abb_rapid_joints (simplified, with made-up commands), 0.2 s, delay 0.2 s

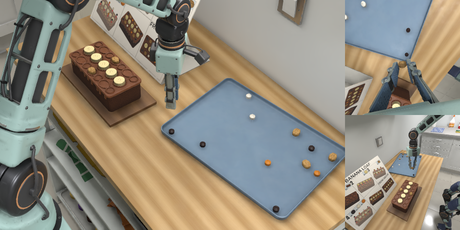R joints -25 32 -10 100 6 49 61, 510 155 122, 1 0 -100, -74 -67 0, 24. Torso joints 402. Base. Camera -61 -625 1066, 41 56 -72, 81 -59 0
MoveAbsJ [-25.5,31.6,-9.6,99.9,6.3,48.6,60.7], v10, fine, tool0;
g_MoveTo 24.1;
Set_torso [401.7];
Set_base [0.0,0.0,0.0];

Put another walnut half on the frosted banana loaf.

MoveAbsJ [-32.8,30.9,-4.9,95.7,3.2,53.4,58.6], v300, fine, tool0;
g_MoveTo 21.5;
Set_base [0.0,-0.1,0.0];
